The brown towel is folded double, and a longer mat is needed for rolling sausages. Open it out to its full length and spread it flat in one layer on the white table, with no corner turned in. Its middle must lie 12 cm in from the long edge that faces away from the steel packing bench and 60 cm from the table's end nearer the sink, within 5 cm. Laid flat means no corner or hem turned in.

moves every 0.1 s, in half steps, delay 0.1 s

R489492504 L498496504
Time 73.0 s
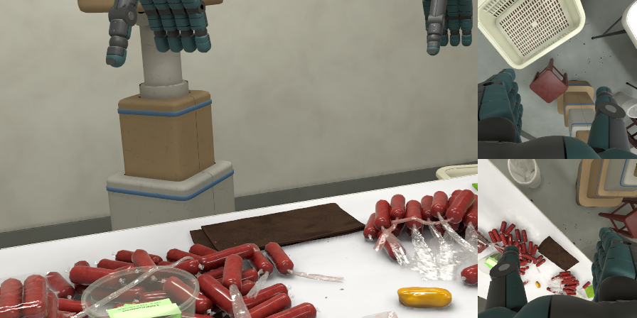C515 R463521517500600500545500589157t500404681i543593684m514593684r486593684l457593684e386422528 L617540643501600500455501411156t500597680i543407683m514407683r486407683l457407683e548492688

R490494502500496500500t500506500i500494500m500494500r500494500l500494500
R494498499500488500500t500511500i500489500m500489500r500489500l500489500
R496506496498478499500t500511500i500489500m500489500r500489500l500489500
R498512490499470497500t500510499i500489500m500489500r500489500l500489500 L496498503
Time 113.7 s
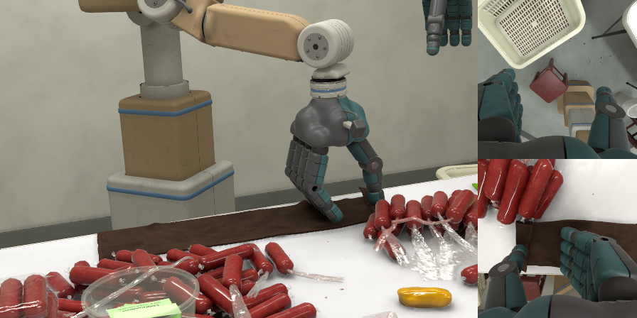C515 R538589513504600502404505471072t500420685i543518684m514518684r486518684l457518684e465505557 L617540643501600500455501411156t500597680i543407683m514407683r486407683l457407683e548492688

Rt500488496
R495504506500500500500t500488496
R493504505502500496500t500489496
Rt500490495
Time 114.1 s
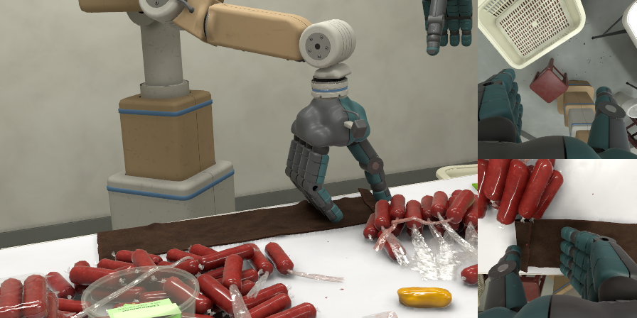C515 R538589513504600501404504471085t500407682i543518684m514518684r486518684l457518684e466505557 L617540643501600500455501411156t500597680i543407683m514407683r486407683l457407683e548492688

Rt500492496
R495504506501500498500
hold
hold
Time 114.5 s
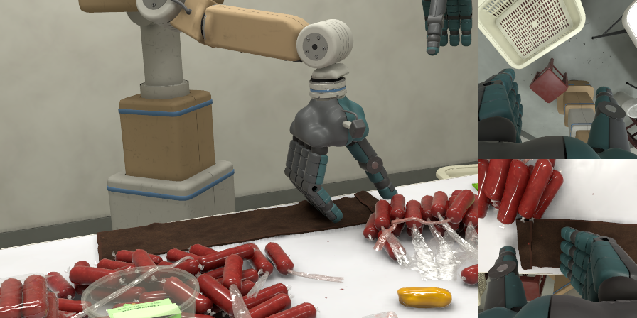C515 R538589513505600502404505471094t500397677i543518684m514518684r486518684l457518684e464505557 L617540643501600500455501411156t500597680i543407683m514407683r486407683l457407683e548492688

hold
R496494503500500500500
hold
hold
hold
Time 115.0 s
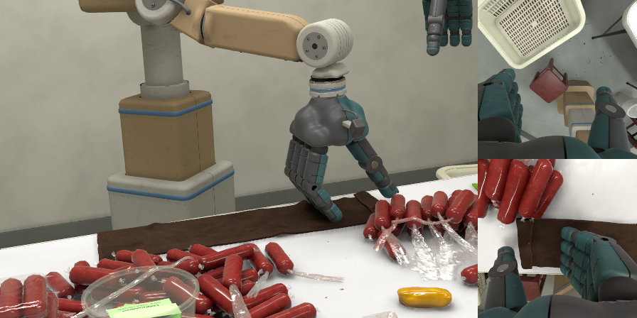C515 R538589513505600502404505471096t500396676i543518684m514518684r486518684l457518684e464505557 L617540643501600501455501411156t500597680i543407683m514407683r486407683l457407683e548492688

hold
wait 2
R498494504
R505494507
R517494511
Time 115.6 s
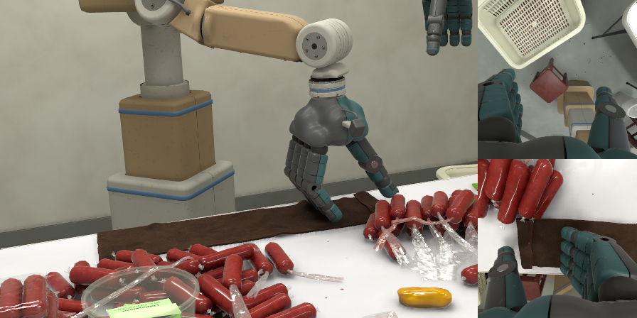C515 R538589513505600502404505471097t500396676i543518684m514518684r486518684l457518684e464506557 L617540643501600501455501411156t500597680i543407683m514407683r486407683l457407683e548492688

R530494515
R538494517
R541494521
R541494521
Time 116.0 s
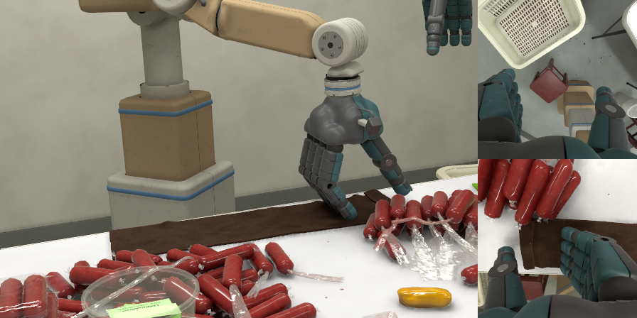C515 R545589516505600502404505471097t500396676i543518684m514518684r486518684l457518684e471501558 L617540643501600501455501411156t500597680i543407683m514407683r486407683l457407683e548492688

R533492519
R514492516
hold
hold
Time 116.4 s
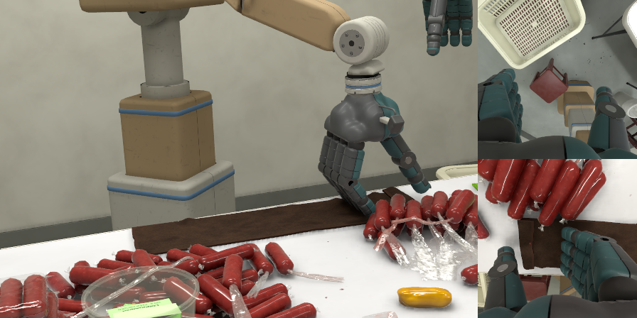C515 R553589518505600502405505471097t500396676i543518684m514518684r486518684l457518684e485488559 L617540643501600501455501411156t500597680i543407683m514407683r486407683l457407683e548492688

hold
R485482508t500513504i500515499m500515499r500515499l500515499
R482472509t500518504
R477466506t500518503
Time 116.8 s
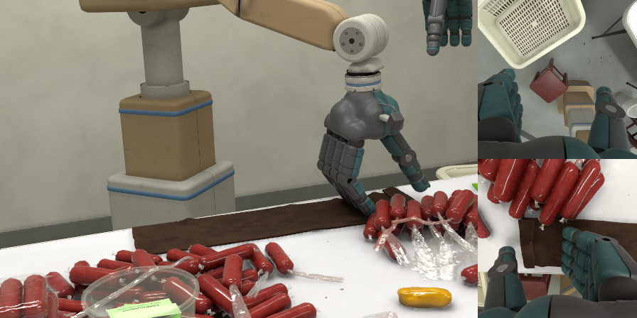C515 R553587518505600502405505471099t500400678i543525684m514525684r486525684l457525684e483491559 L617540643501600501455501411156t500597680i543407683m514407683r486407683l457407683e548492688

R466458501t500514501
R451456495t500511500
R428462488500500500500t500511499
R409470481t500511499
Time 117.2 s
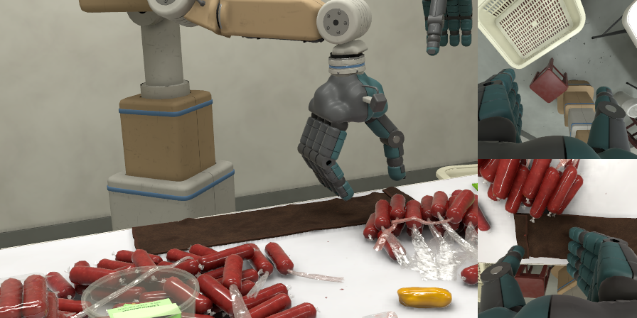C515 R544579517506600501405506471090t500418681i543533683m514533683r486533683l457533683e469503558 L617540643500600500455501411156t500597680i543407683m514407683r486407683l457407683e548492688

R400484477t500511499
R396494475t500511500
R395496472t500512500
R395496472t500513500
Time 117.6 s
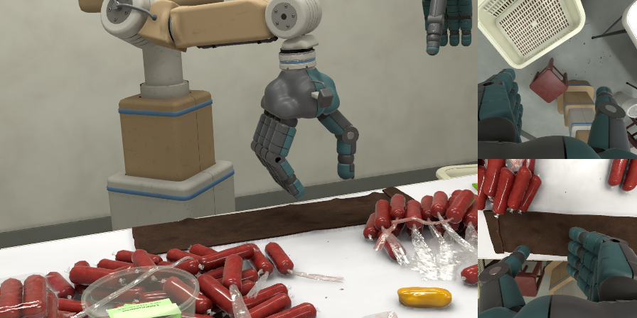C515 R523577511506600501404506471078t500429680i543533683m514533683r486533683l457533683e448511554 L617540643500600501455501411156t500597680i543407683m514407683r486407683l457407683e548492688

R398496471501500503500t500512500
R398496471t500512500
R400496472t500512500
R400498472t500512500
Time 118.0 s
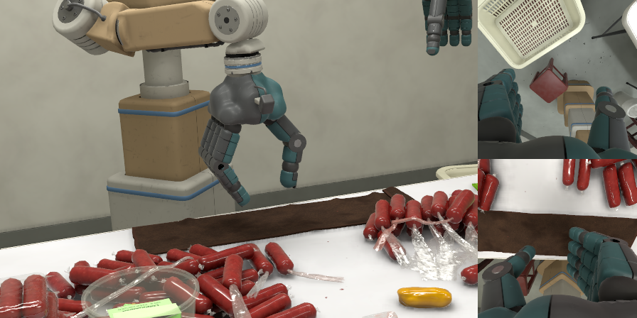C515 R501577505505600501404505471066t500442680i543533683m514533683r486533683l457533683e428512549 L617540643501600501455501411156t500597680i543407683m514407683r486407683l457407683e548492688

R400498472t500512500
R400498472499502502500t500512500
R408506474t500512500
R421516478500502500500t500507500
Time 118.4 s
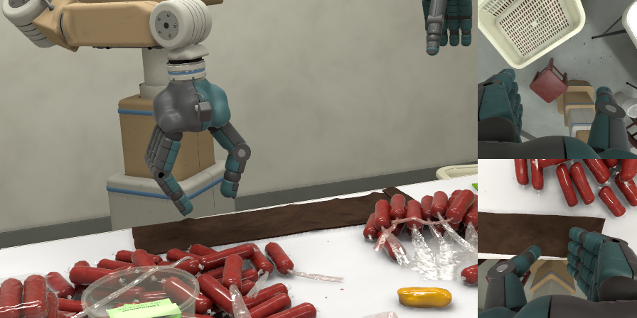C515 R479578498504600501404504472054t500454680i543533683m514533683r486533683l457533683e407507544 L617540643501600501455501411156t500597680i543407683m514407683r486407683l457407683e548492688

R440526486500502500500t500505499i500497500m500497500r500497500l500497500
R460532491t500502500i500500501m500500501r500500501l500500501
R479530496t500505500i500501500m500501500r500501500l500501500
R490522502t500502500i500500499m500500499r500500499l500500499
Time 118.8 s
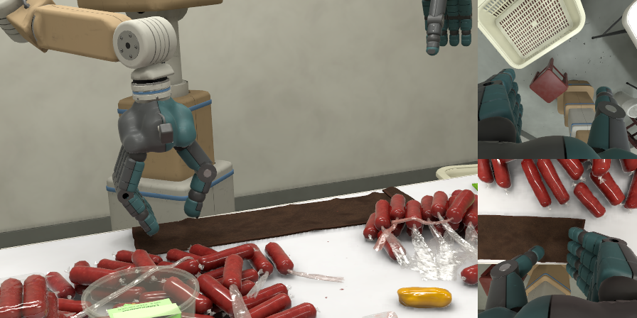C515 R468585494505600501404505473048t500459680i543532684m514532684r486532684l457532684e399504544 L617540643501600501455501411156t500597680i543407683m514407683r486407683l457407683e548492688

R496510503t500510498i500496499m500496499r500496499l500496499
Rt500502500i500501500m500501500r500501500l500501500
Rt500504499i500499500m500499500r500499500l500499500
Rt500499501i500502501m500502501r500502501l500502501
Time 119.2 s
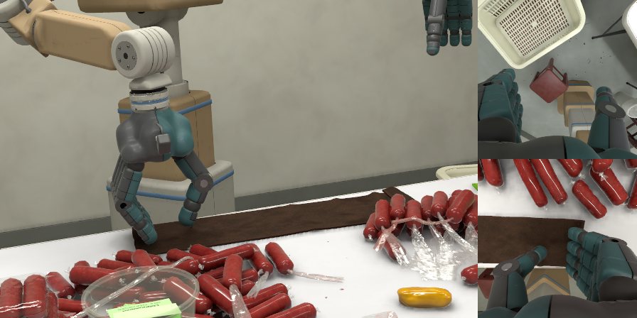C515 R467588494504600501404504473042t500464680i543532683m514532683r486532683l457532683e399505545 L617540643501600501455501411156t500597680i543407683m514407683r486407683l457407683e548492688

hold
R500500500
R500502500
R500504500
R499506502
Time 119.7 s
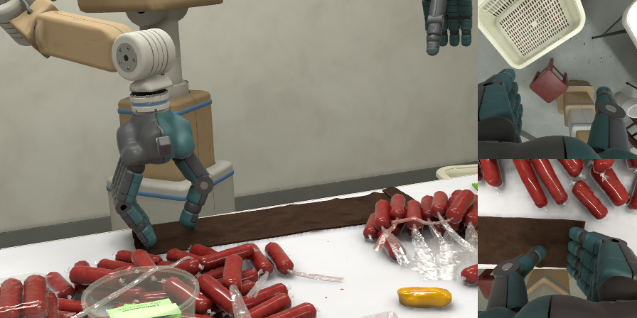C515 R467589494504600501404504472044t500463680i543533684m514533684r486533684l457533684e400505546 L617540643501600501455501411156t500597680i543407683m514407683r486407683l457407683e548492688

R499506502
R499506502
R498496504
hold
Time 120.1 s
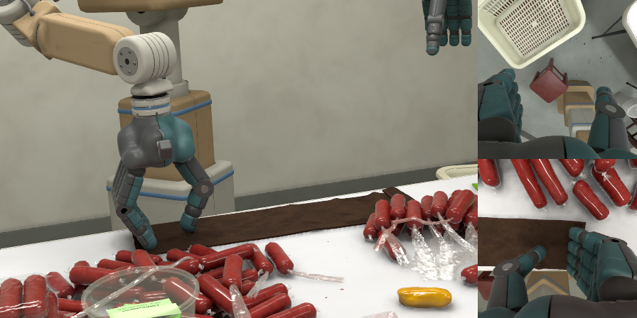C515 R467590494504600501404504472044t500463680i543533684m514533684r486533684l457533684e401506546 L617540644501600500455501411156t500597680i543407683m514407683r486407683l457407683e548492688

hold
hold
hold
hold
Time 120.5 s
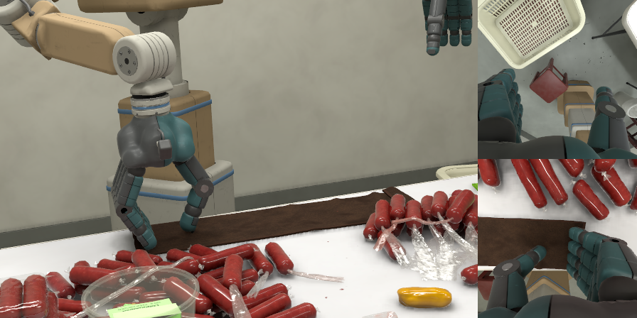C515 R467590494504600501404504473044t500463680i543533684m514533684r486533684l457533684e400506546 L617540643501600501455501411156t500597680i543407683m514407683r486407683l457407683e548492688

Ri500500499m500500499r500500499l500500499
R499500502
R497500501
R494498499i500501500m500501500r500501500l500501500
R486498497
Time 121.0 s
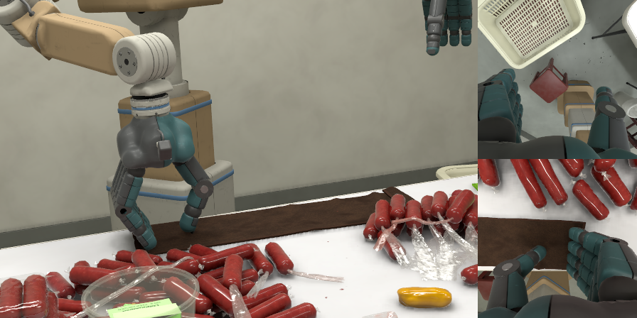C515 R467590494504600501404504473044t500463680i543533683m514533683r486533683l457533683e400506546 L617540643501600501455501411156t500597680i543407683m514407683r486407683l457407683e548492688

R478500495m500501501r500501501
R468500493
R460500491
R456500489i500501501m500501501r500501501l500502501
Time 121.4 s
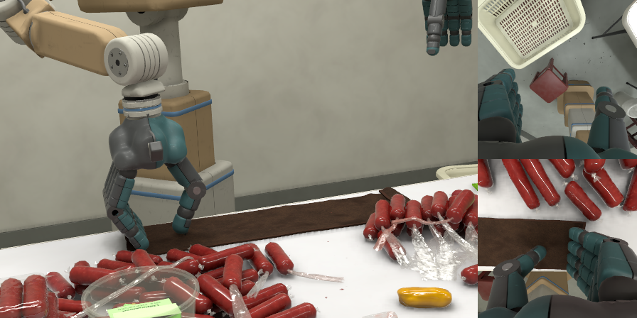C515 R463590492504600501404504472044t500463680i543533683m514533683r486533683l457533683e398505545 L617540643501600501455501411156t500597680i543407683m514407683r486407683l457407683e548492688

R454502488i500502501
R456502489r500502501
R460502491500498500500m500502501r500502501
R466502492
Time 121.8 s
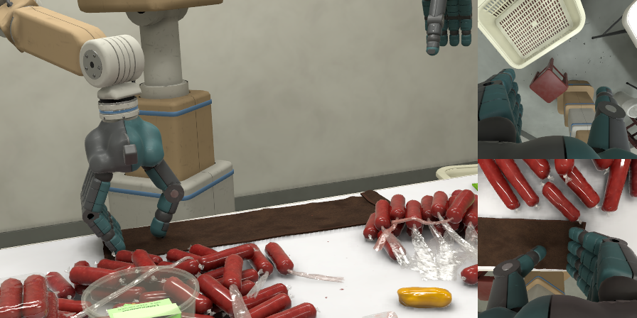C515 R455590489504600501404504472044t500463680i543533683m514533683r486533683l457533683e392501544 L617540643501600501455501411156t500597680i543407683m514407683r486407683l457407683e548492688

R473502495
R481502497
hold
hold
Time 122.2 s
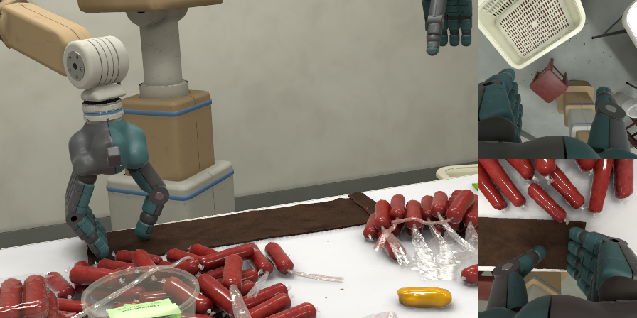C515 R450591488504600501404504471044t500463680i543533684m514533684r486533684l457533684e390499544 L617540643501600501455501411156t500597680i543407683m514407683r486407683l457407683e548492688

R496502504
hold
R498492504
R498480504l500502500
R504468506l500501500
R515456510i500499500m500499500r500499500l500499500
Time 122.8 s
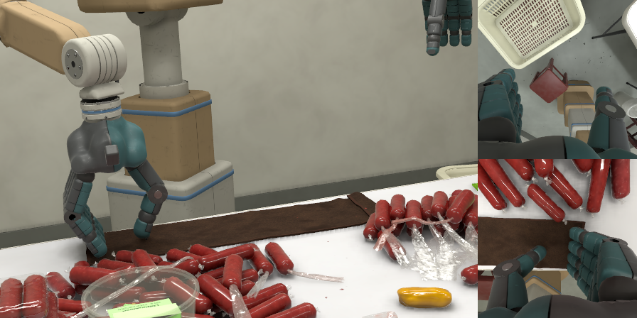C515 R449589488504600501404504472045t500463680i543534684m514534684r486534684l457534684e389498543 L617540643501600501455501411156t500597680i543407683m514407683r486407683l457407683e548492688

R538452514
R563460521
R581474525
R590486530
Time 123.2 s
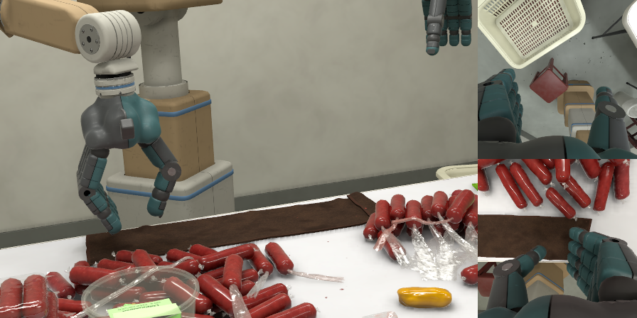C515 R457581490504600501404504472045t500463680i543533684m514533684r486533684l457533684e390497542 L617540644501600501455501411156t500597680i543407683m514407683r486407683l457407683e548492688

R592492531
R592496531
R593498529500498500500
R593498529
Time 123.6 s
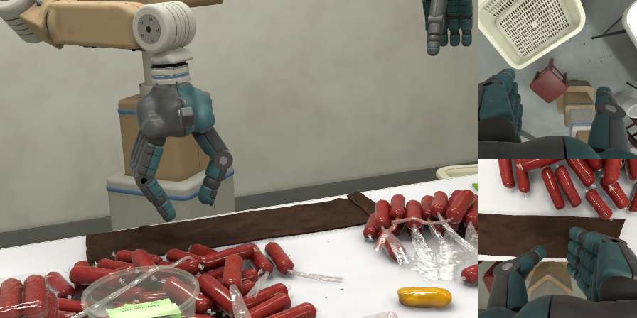C515 R478579496504600501404504472045t500463680i543533684m514533684r486533684l457533684e406505544 L617540643501600501455501411156t500597680i543407683m514407683r486407683l457407683e548492688

R593496529
R592496531
R595496530
R593496529499500502500
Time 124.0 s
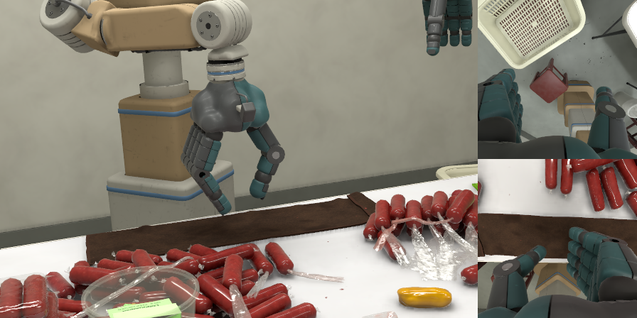C515 R499579502504600501404504471044t500463680i543533684m514533684r486533684l457533684e425511547 L617540643501600501455501411156t500597680i543407683m514407683r486407683l457407683e548492688

R593496529
R593496529
R589498527498502499500
R581504525
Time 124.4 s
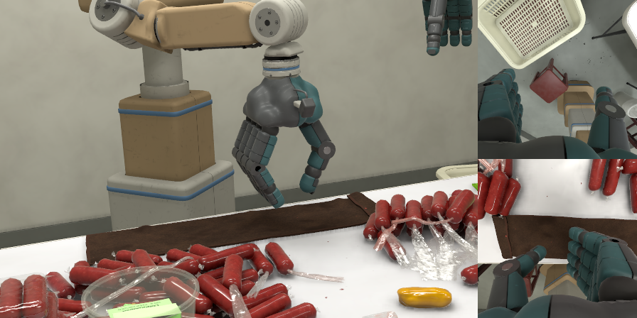C515 R520579507502600501404503471044t500463680i543533684m514533684r486533684l457533684e446510552 L617540643501600501455501411156t500597680i543407683m514407683r486407683l457407683e548492688

R571514524498502499500
R555520519498502499500
R536522513498502499500
R516520508
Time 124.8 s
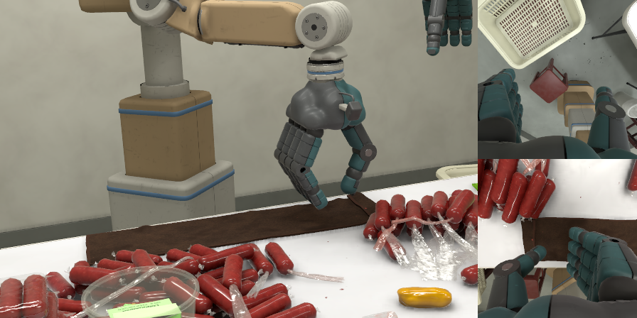C515 R536583512502600501404502472044t500463680i543533684m514533684r486533684l457533684e463505555 L617540643501600501455501411156t500597680i543407683m514407683r486407683l457407683e548492688

R504516506
hold
hold
hold
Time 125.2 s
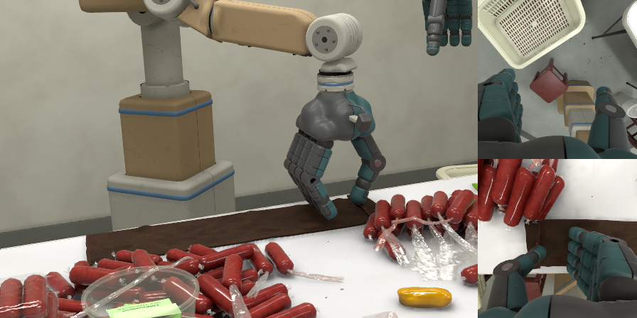C515 R539587513502600501404502473044t500463680i543533684m514533684r486533684l457533684e468503557 L617540643501600501455501411156t500597680i543407683m514407683r486407683l457407683e548492688

R496496504
hold
R494498504
R493502501
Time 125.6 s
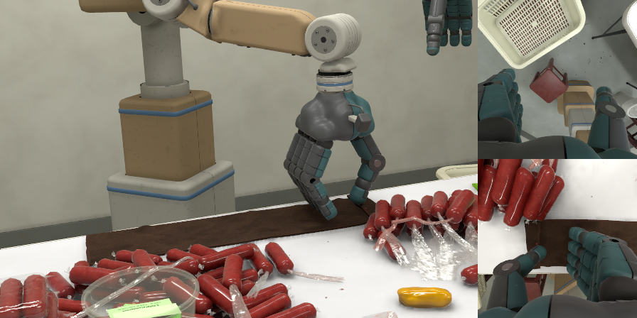C515 R539587513502600500404502473044t500463680i543533684m514533684r486533684l457533684e467503557 L617540643501600501455501411156t500597680i543407683m514407683r486407683l457407683e548492688

R493504501
R494504504
R496502504
R497504505
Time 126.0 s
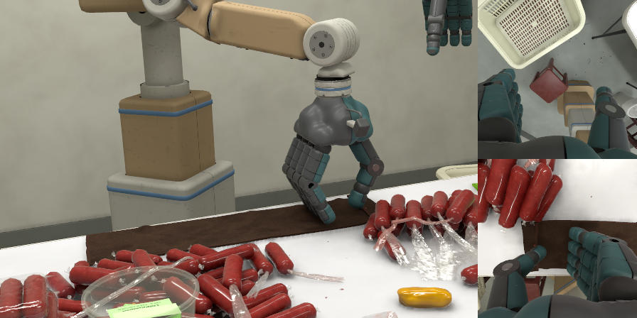C515 R538589512502600501404502473044t500463680i543533684m514533684r486533684l457533684e467503557 L617540643501600501455501411156t500597680i543407683m514407683r486407683l457407683e548492688

R497504505
R496494504i500500499m500500499l500500499
Rt500501500r500500499
hold
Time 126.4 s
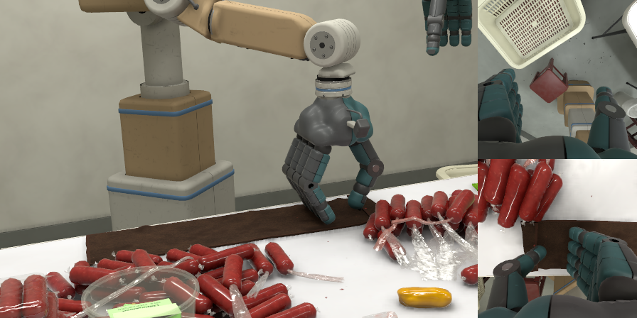C515 R538589512502600500404502473044t500463680i543533684m514533684r486533684l457533684e468503557 L617540643501600500455501411156t500597680i543407683m514407683r486407683l457407683e548492688

hold
hold
hold
R497500505
